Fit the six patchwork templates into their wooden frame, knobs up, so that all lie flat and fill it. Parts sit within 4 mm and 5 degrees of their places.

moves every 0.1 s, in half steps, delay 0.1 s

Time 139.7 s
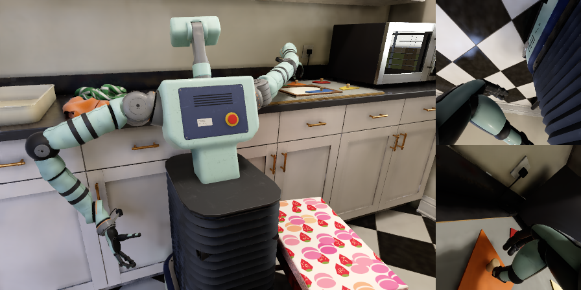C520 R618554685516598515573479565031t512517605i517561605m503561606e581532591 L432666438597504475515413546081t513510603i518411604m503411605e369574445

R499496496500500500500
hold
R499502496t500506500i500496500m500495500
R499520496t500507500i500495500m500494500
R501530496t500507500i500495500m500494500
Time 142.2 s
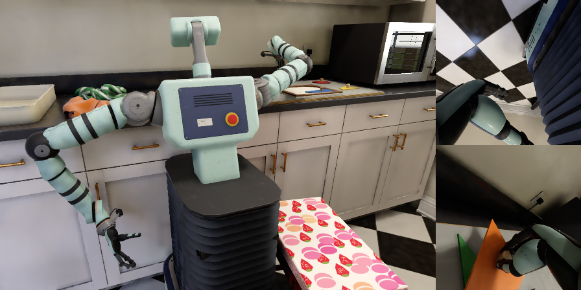C520 R587546671509598515549483586006t513530605i518551606m503547605e596527577 L432666438597504475515413546081t513510603i518411604m503411605e369574445

R389496450491466505500
R390498451491466505500
R390498451493468505500
R390498451492468503500
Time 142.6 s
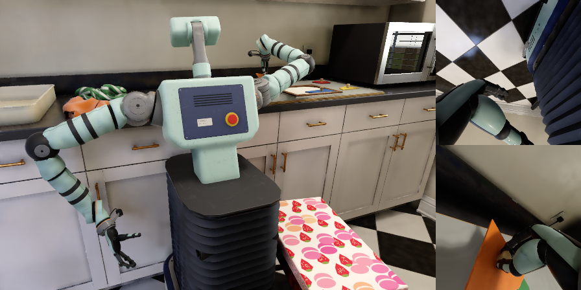C520 R562546661504599512526488596006t513530605i518551606m503547605e597526575 L432666438597504475515413546081t513510603i518411604m503411605e369574445

R390498451492466503500
R392498453492468503500e476488521
R402496456492472503500
R415500462494474502500
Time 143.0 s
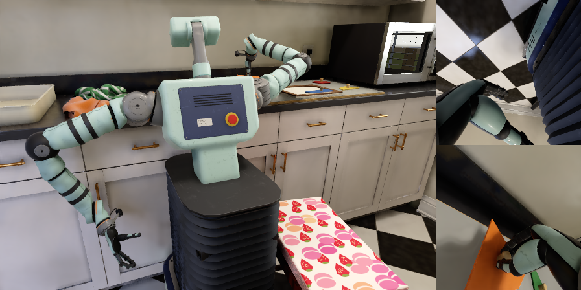C520 R538546650501600508503492600006t513530605i518551606m503547605e593524578 L432666438597504475515413546081t513510603i518411604m503411605e369574445

R437514471496480501500
R462530482496488501500
R482544491
R497548497
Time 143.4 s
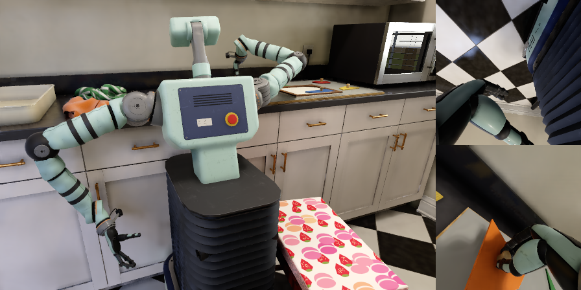C520 R523550644500600505488495599006t513530605i518551606m503547605e589524582 L432666438597504475515413546081t513510603i518411604m503411605e369574445

R501540497
R501526497
R501514497
R501506497
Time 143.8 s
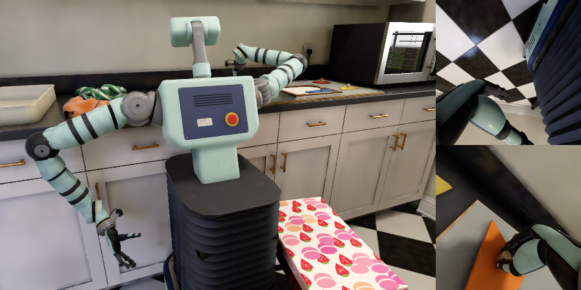C520 R523559644499600504488496599006t513530605i518551606m503547605e591526582 L432666438597504475515413546081t513510603i518411604m503411605e369574445

hold
hold
hold
Rt500505499i500496499
Rt500501500i500499500m500499500
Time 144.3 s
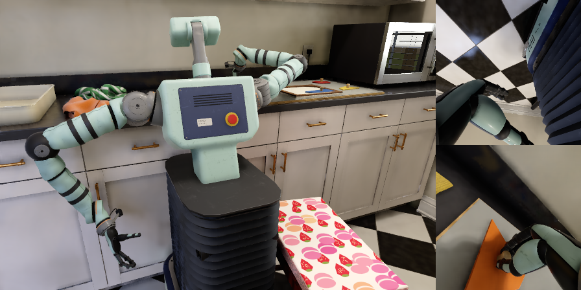C520 R523560644499600504488496599006t513530605i518551606m503547605e591527582 L432666438597504475515413546081t513510603i518411604m503411605e369574445

Rt500499500i500501500m500501500
R502494499t500499500i500502500m500502500
Rt500498500i500502500m500503500
R499494498t500498500i500503500m500503500
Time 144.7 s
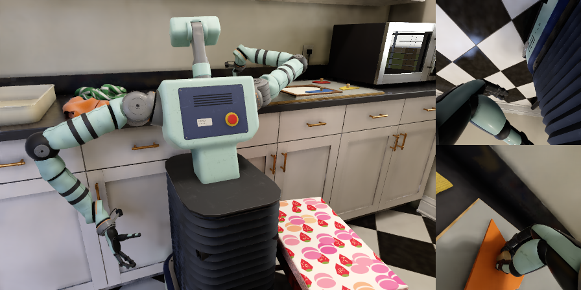C520 R523560644499600504488496599009t513528605i518553606m503548606e591527582 L432666438597504475515413546081t513510603i518411604m503411605e369574445

R499494498t500493500i500506500m500509500
R501492497t500490499i500510499m500512499
R501478497i500507499
R504464499i500503500
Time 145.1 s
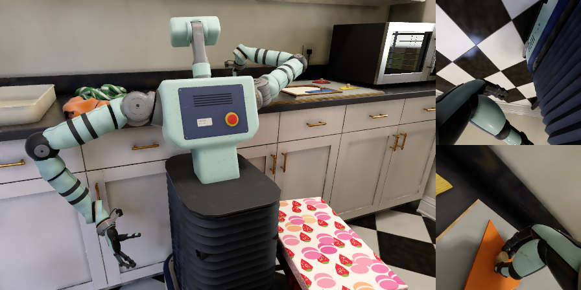C520 R523559644499600504488496599023t512522605i518559606m503556605e591527582 L432666438597504475515413546081t513510603i518411604m503411605e369574445

R509458501501502502500
R517458505500506506500
R523466507499510509500
R525478506500510511500
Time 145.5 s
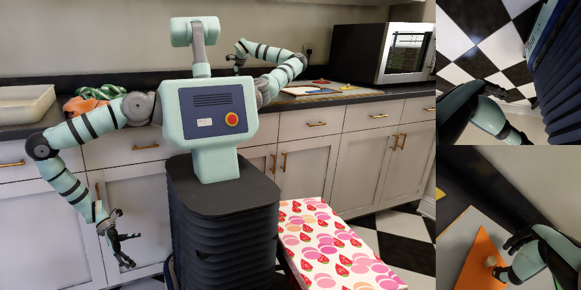C520 R524551645497600504490496599032t512517604i518562606m503562605e591525581 L432666438597504475515413546081t513510603i518411604m503411605e369574445

R516488503
R506494500
hold
hold
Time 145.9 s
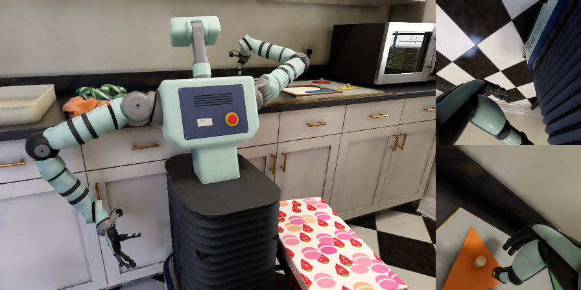C520 R527548646493600504495496600032t512517604i518562606m503562605e592525580 L432666438597504475515413546081t513510603i518411604m503411605e369574445

hold
Rt500497501i499504501m501496499
Rt500489501i498513501m501484489
Rt500480501i496521500m501478475
Rt501477498i496521497m501481464
Rt501483498i497514497m501490473
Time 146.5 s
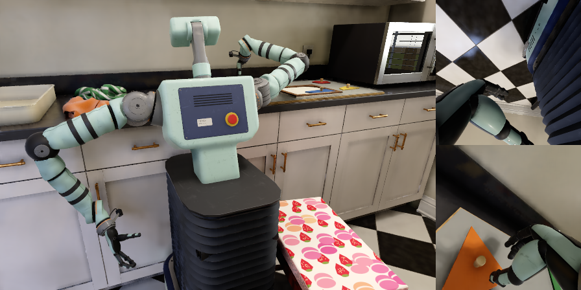C520 R527548646493600504495496600041t512506606i516575607m504546593e592525579 L432666438597504475515413546081t513510603i518411604m503411605e369574445

Rm501497484
Rm501500493
hold
hold
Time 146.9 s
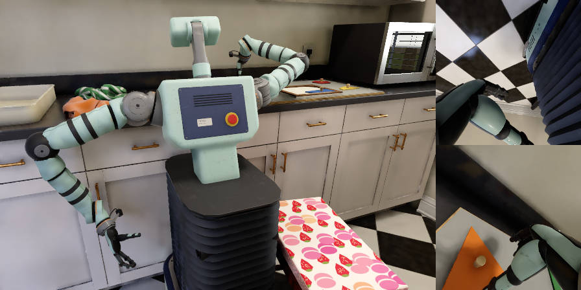C520 R527548646493600504495496600060t513490603i513589604m505536564e592525580 L432666438597504475515413546081t513510603i518411604m503411605e369574445

hold
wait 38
R513498502500506506500t500507501i500493501
R530498508500512513500t500513501i500487501
R557498516499522522500t500515501i500485501
